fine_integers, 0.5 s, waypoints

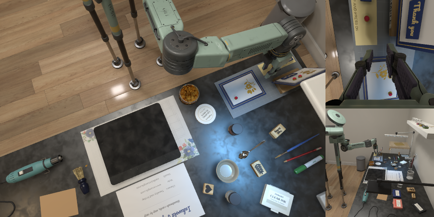R 753 163 74, 20 8 -98, 92 -35 16, 27. Base. Camera 710 -404 886, -18 16 -97, 70 72 -1
75310,16274,7353,25194,17693,3258,2726,0,0,0

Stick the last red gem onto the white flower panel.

74984,23435,7474,24968,17496,4672,2727,-17,-16,0
